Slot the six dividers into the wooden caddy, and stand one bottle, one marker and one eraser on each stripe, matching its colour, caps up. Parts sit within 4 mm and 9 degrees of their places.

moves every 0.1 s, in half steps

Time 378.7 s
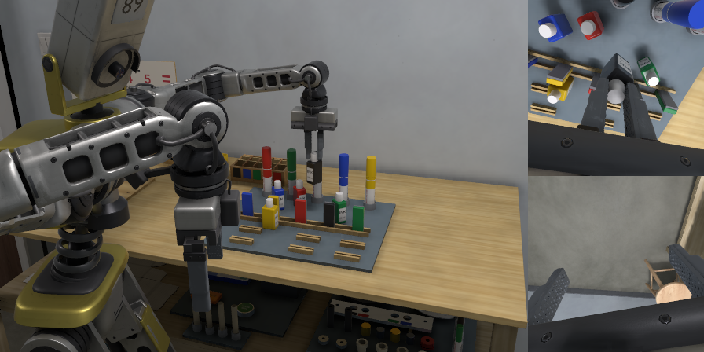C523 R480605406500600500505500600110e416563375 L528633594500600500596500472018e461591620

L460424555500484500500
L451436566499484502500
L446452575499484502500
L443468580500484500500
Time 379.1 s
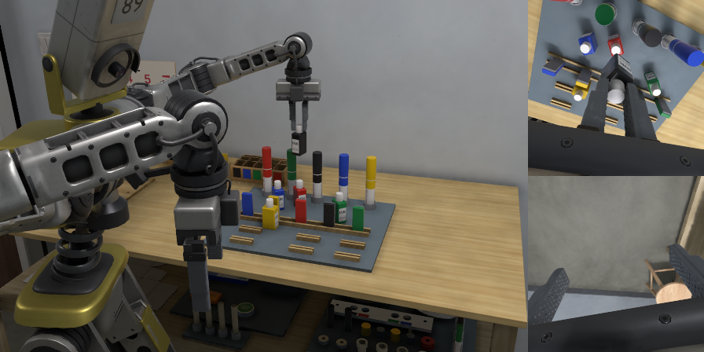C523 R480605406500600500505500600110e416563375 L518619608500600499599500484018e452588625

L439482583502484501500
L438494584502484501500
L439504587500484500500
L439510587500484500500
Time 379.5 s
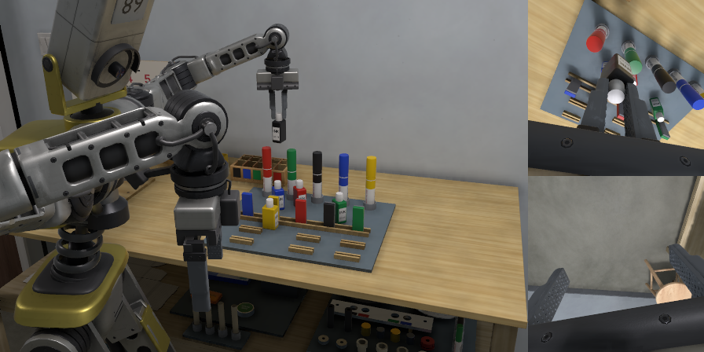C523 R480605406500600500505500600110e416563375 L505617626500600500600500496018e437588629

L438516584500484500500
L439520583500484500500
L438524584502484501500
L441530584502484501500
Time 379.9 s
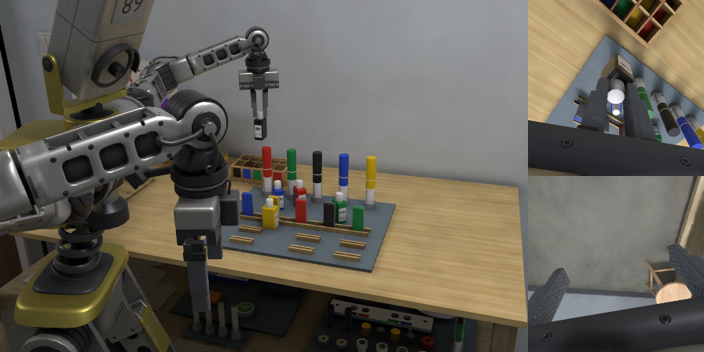C523 R480605406500600500505500600110e416563375 L492621645500600500600500508018e424588630

L443538580501484498500
Re498500499 L445546577501484498500e460504497
L450556568500484500500
L458566559500484500500
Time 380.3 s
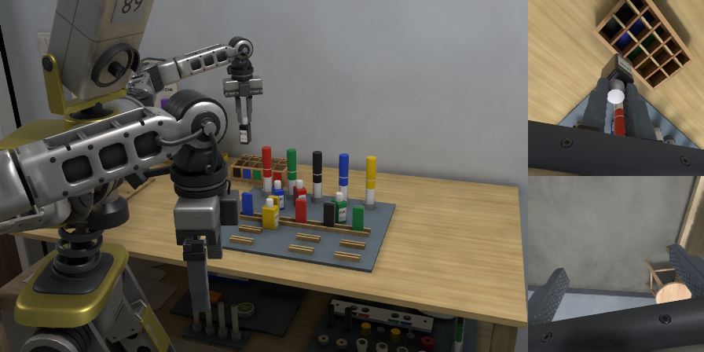C523 R480605406500600500505500600110e416563375 L481629659501600500598499519018e416588630

L471570541502486501500
L481562524502488501500
L492544509500492500500
L498528503
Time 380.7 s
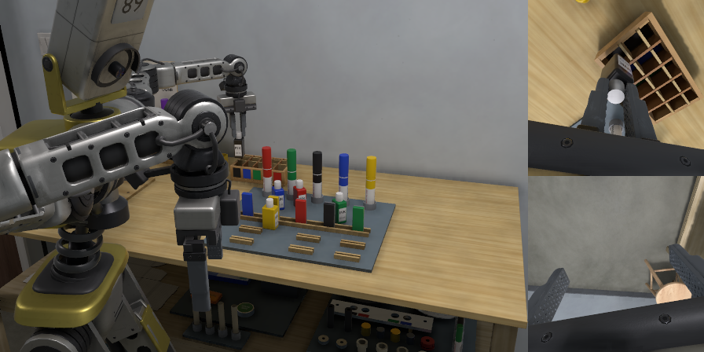C523 R480605406500600500505500600110e416563375 L475644667500600500596500528018e414588629

hold
hold
L500500500
L500500500
hold
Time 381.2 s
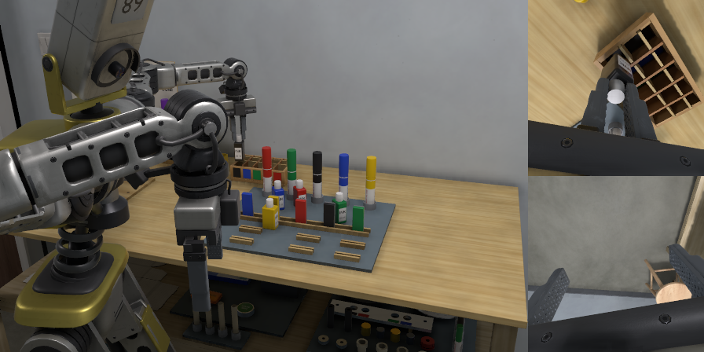C523 R480605406500600500505500600110e416563375 L475646667500600500596500529018e414588629

L500504500500498500500
L500508500
L500510500
L500510500
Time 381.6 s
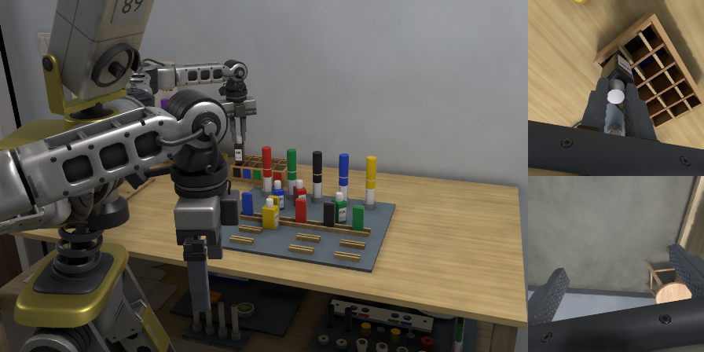C523 R480605406500600500505500600110e416563375 L475648667500600500596500530018e414588629

L500512500
L500514500
L500518500
L500522500
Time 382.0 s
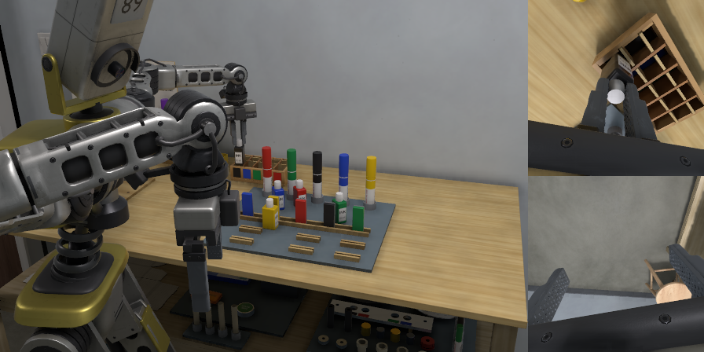C523 R480605406500600500505500600110e416563375 L475650667501600500596500529018e414588629

L500534500
L500546500
L499540502
L497526501
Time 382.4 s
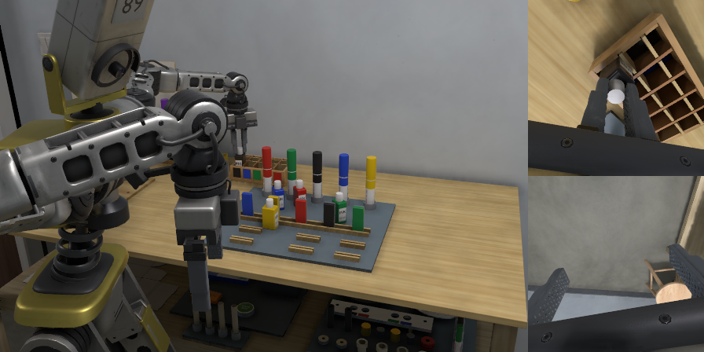C523 R480605406500600500505500600110e416563375 L476657667501600500596500529018e415588630

L497518501
L500514500
hold
hold
hold
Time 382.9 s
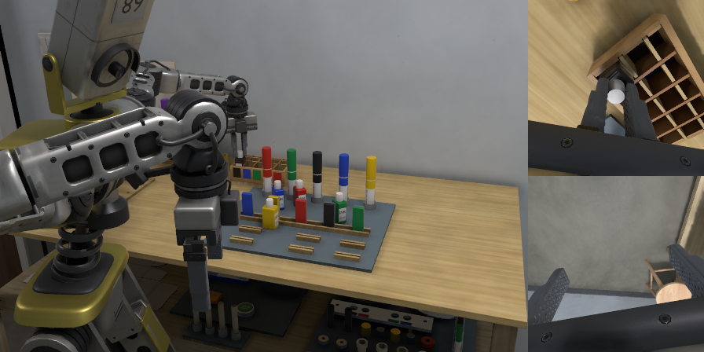C523 R480605406500600500505500600110e416563375 L476659667500600500596500529018e416588630

L498500499500498500510
L498500499500498500508
hold
hold
L502500501
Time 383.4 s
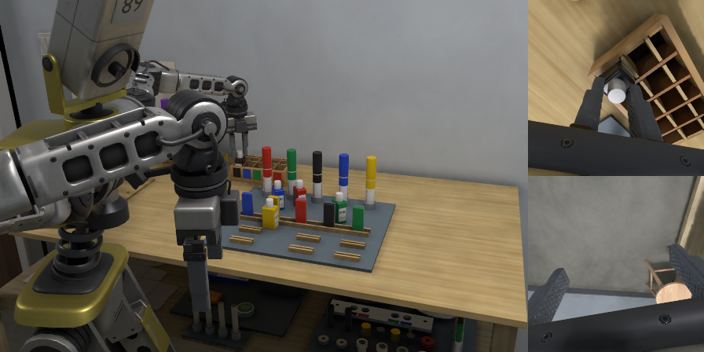C523 R480605406500600500505500600110e416563375 L475659667500600500595500530026e416588630

hold
hold
hold
L500488500
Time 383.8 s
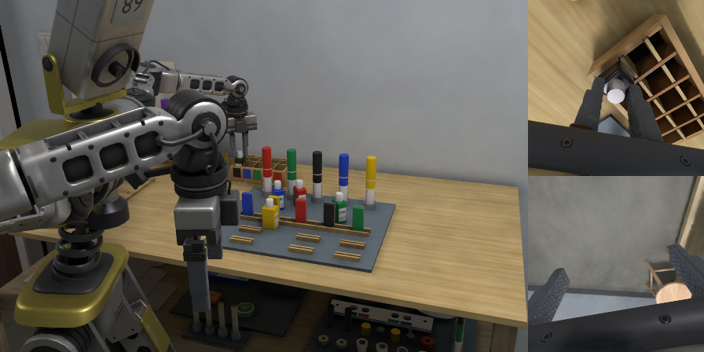C523 R480605406500600500505500600110e416563375 L475659667500600500595500530026e416588630

L501472498500502500500e493504500
L503454490500508500500e488508500
L509440480500514500505e490500497
L522436455500522500500e492494498
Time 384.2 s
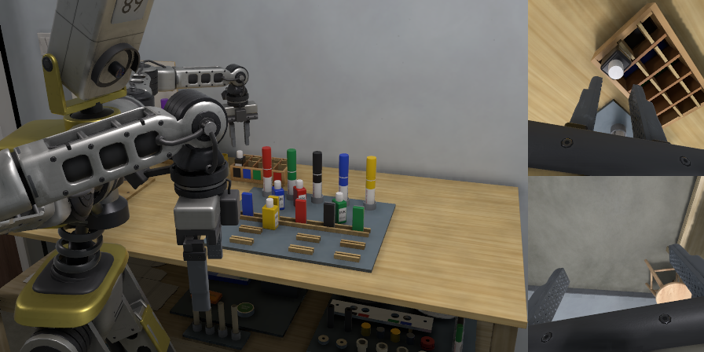C523 R480605406500600500505500600110e416563375 L477648664501600500597499523031e414589629

L532442431500528500505e496498500
L540452417500528500500e504502500
L543462412499528502500
L545470408499530502500
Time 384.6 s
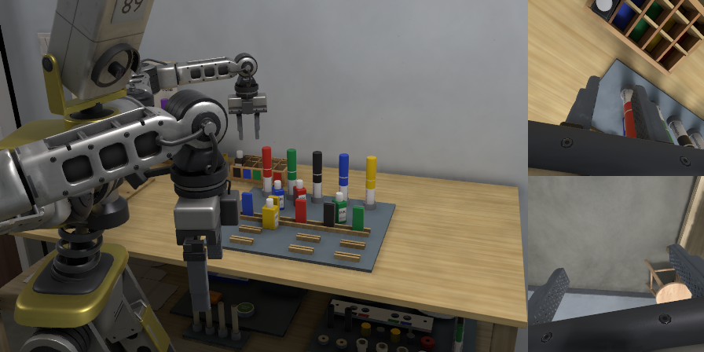C523 R480605406500600500505500600110e416563375 L486639646500600500600500502036e415589629

L545474408500530500500
L543478407500528500500
L544484405500528500500
L547496405500530500500
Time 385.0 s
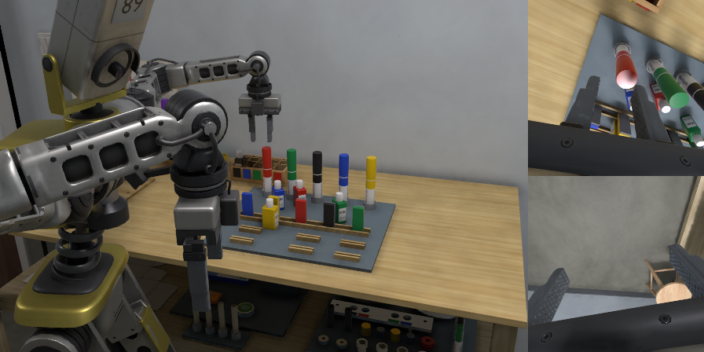C523 R480605406500600500505500600110e416563375 L495634626500600501598500480036e422589630

L546508406497530501500
L541530415497528501500
L534550427500526500500
L522562450500524500500
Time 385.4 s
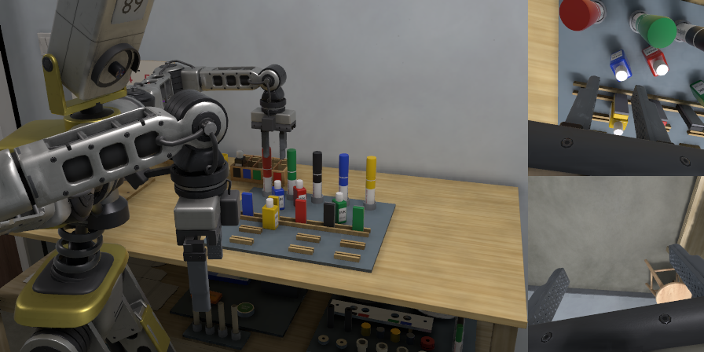C523 R480605406500600500505500600110e416563375 L503640610500600501593500462036e433590630

L514560473500520500500
L504546489498514499500
L502530497498508499500
L499514502
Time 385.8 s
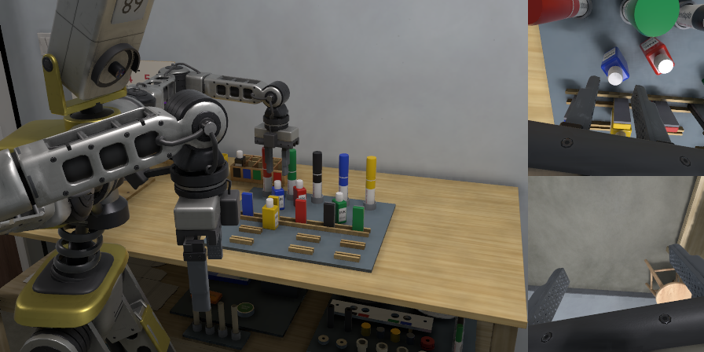C523 R480605406500600500505500600110e416563375 L504651606500600500588500452036e436591629

hold
hold
hold
L500506500
L500514500
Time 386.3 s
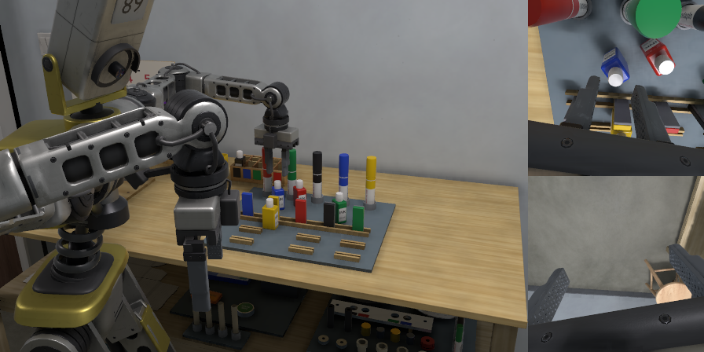C523 R480605406500600500505500600110e416563375 L504652607500600500588500452036e436591629

L500522500
L500526500
L500526500503500499500
L500524500
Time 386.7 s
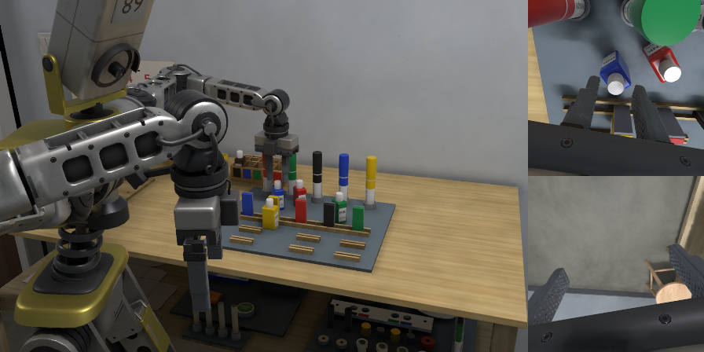C523 R480605406500600500505500600110e416563375 L504657607500600501588500452036e436592629

L500520500500500500500
L500514500
L500508500
L500504500
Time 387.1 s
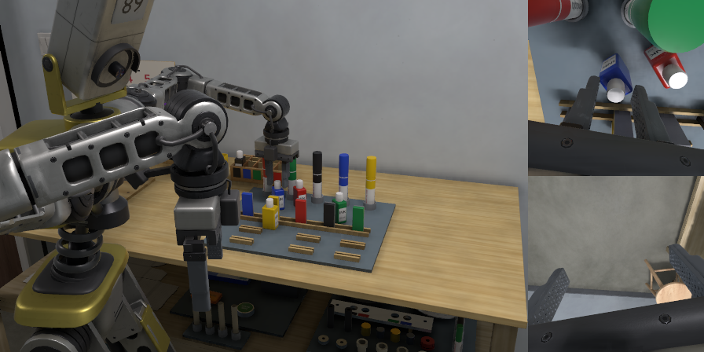C523 R480605406500600500505500600110e416563375 L504660607500600500588500452036e437592629

hold
hold
L500500500500500500474
hold
